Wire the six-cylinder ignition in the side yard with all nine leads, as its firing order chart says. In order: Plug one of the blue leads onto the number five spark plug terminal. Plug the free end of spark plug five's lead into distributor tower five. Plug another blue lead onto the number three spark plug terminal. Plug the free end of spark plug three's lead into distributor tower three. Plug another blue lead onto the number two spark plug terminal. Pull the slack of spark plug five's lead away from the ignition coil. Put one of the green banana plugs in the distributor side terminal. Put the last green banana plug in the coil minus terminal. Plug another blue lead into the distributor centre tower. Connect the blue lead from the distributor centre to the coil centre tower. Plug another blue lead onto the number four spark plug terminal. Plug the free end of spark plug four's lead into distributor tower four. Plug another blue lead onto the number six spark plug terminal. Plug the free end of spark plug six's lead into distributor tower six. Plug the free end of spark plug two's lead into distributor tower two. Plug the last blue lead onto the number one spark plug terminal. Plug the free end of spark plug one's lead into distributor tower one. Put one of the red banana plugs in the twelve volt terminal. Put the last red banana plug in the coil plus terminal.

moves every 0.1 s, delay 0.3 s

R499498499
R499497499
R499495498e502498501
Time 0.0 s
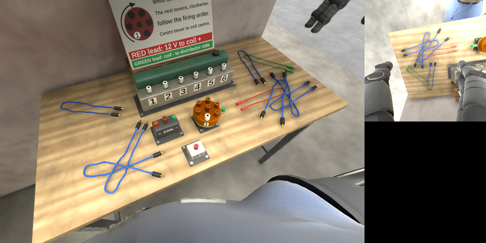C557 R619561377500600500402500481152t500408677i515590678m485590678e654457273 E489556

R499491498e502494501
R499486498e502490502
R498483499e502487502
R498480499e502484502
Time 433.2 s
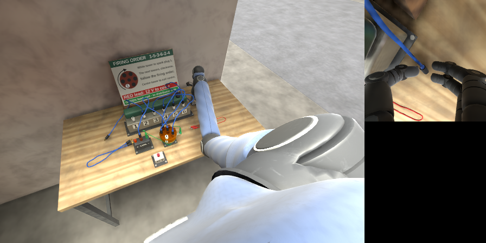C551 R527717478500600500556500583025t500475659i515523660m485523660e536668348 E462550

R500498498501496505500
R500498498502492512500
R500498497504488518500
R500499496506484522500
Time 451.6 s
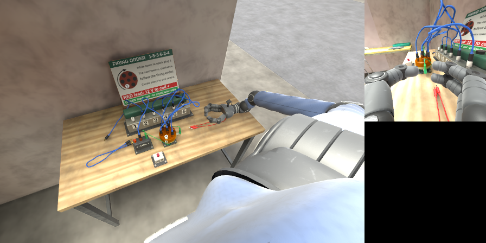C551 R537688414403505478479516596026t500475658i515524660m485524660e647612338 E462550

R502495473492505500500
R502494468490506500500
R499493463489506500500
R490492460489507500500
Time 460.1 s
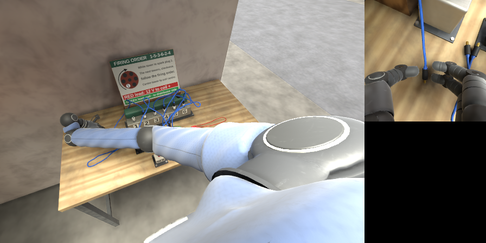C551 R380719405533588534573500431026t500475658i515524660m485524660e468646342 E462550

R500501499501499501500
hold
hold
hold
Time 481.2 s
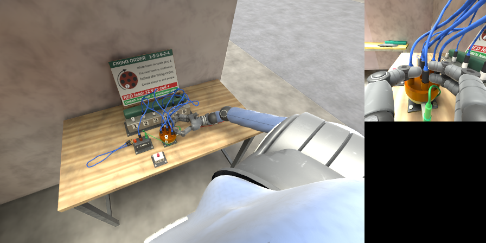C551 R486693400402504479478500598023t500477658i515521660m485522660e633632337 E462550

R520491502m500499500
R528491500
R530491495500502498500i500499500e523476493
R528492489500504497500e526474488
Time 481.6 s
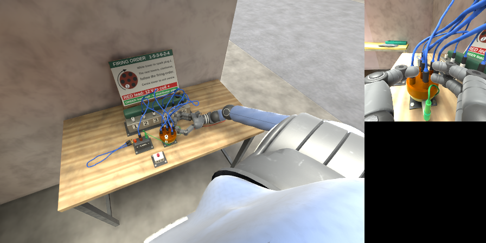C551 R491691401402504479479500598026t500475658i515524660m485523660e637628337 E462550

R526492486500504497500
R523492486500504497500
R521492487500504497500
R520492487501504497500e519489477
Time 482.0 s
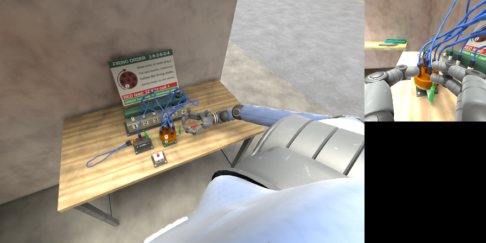C551 R503688398402508483483501599025t500476658i515523660m485523660e648617331 E462550

R519493487501504497500
R515494489500503498500
R507495494
R501498498
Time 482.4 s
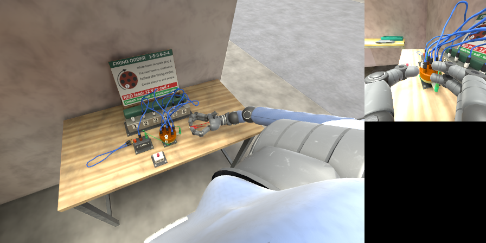C551 R512685393402514489489500599025t500476658i515523660m485523660e657610321 E462550

hold
hold
hold
hold
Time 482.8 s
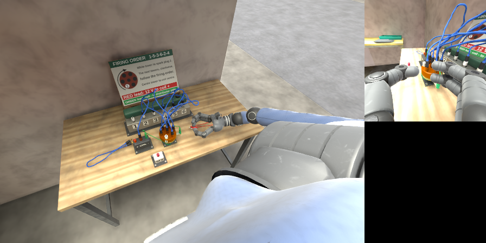C551 R514684392401514490490501600025t500476658i515523660m485523660e659609320 E462550

R500500498
hold
hold
hold
R496502489499500499500t500493501i500507500m500507501
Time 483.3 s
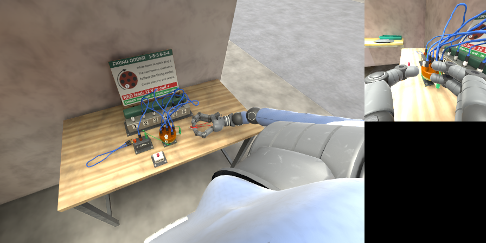C551 R514684392401514490490501600025t500476658i515523660m485523660e658609320 E462550

R491507478497500498500t500487503i500515505m500516506
R486510467495500497500t500484511i500518514m500519515
R482512460495500496500t500484516
R480514458495500495500t500490513i500507509e500507490
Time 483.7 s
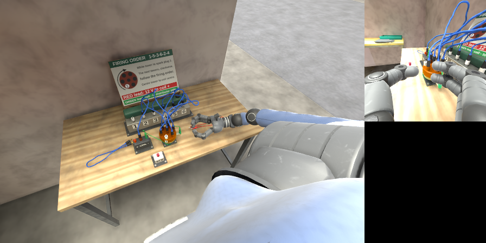C551 R512686387402515490490503599035t500470659i515528661m485528661e659610318 E462550

R478514458496500495500i500505505m500504505e499507492
R476513459497501495500e499509492
R475513460498501494500m500502502e498511491
R474513461499501493500t500499499e496513492
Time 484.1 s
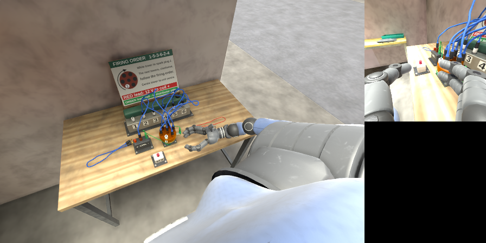C551 R503693370403521489491512599066t500455675i515543675m485543675e659615313 E462550

R471512461501501492500t500498500
R469511464503501492500
R467509467505501492500
R465507470507501491500
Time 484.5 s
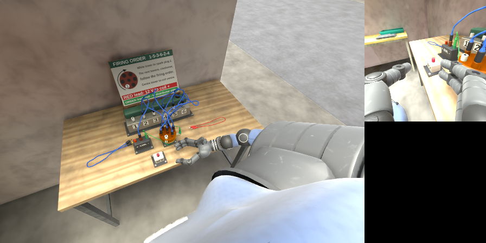C551 R491700353405530491495514599069t500454675i515546677m485545677e657621309 E462550

R463506473510501490500
R461505478512500489500
R461503483514500488500
R460501488516500488500
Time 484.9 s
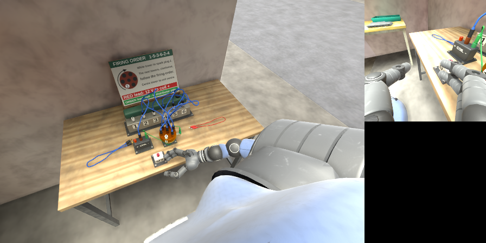C551 R476704340410543497498503600070t500453675i515546677m485545677e650633305 E462550

R459499492518499488500
R459497497519498487500
R460496501520498486500
R461494504520498486500
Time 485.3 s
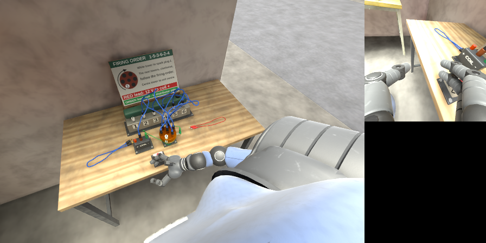C551 R456706335420559511495476597070t500453675i515546677m485545677e636651304 E462550

R461494507520497485500
R462495510519496484500
R462495513518495483500
R463496517516495482500e439522520
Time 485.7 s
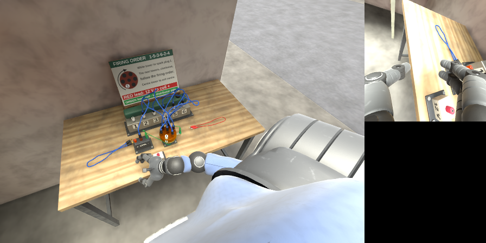C551 R439704339433569527483450585070t500453675i515546677m485545677e613670302 E462550

R465498521513495481500e438518523
R469499524509494482500
R472500526506494483500
R479500525503496485500
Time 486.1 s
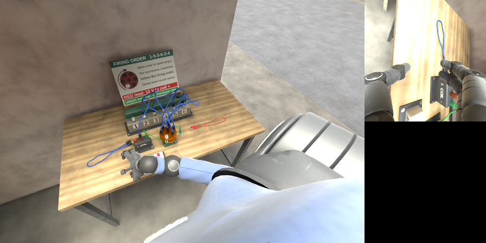C551 R426704347448577538464440572070t500453675i515546677m485545677e586681309 E462550

R485501523500497488500
R489502521499497490500
R490503524498497490500e452508480
R491503529496497490500e449504486
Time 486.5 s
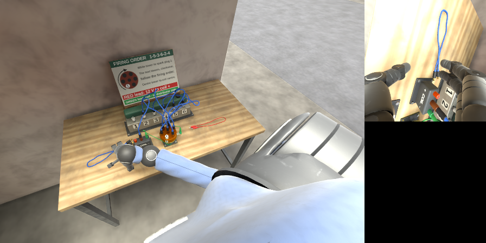C551 R416705360465586537444449565070t500453675i515546677m485545677e558690299 E462550

R492505531494498489500e443501489
R494506535493498489500e439496496
R496507538491498489500
R499507537489499490500
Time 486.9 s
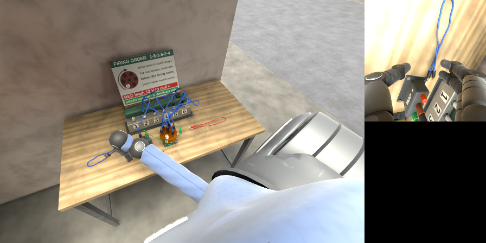C551 R413707371475592530435461566070t500453675i515546677m485545677e533693289 E462550

R501506535489499492500
R502505528491500494500
R502504520494500495500
R502501510
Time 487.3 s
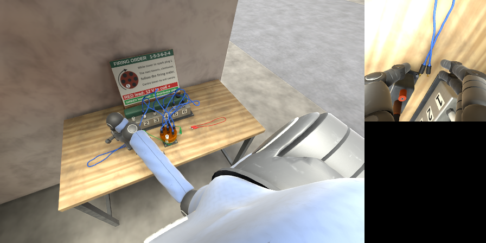C551 R413711387488598513429482568070t500453675i515546677m485545677e507688291 E462550

hold
hold
hold
hold
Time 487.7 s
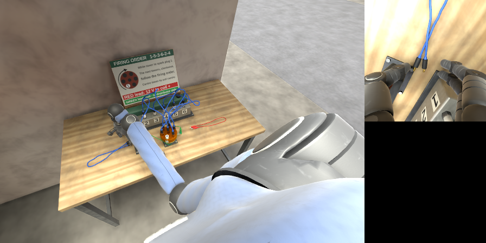C551 R414713393492599507428490569070t500453675i515546677m485545677e502685295 E462550

hold
R500499500
R500499500
hold
R500499499500500500500
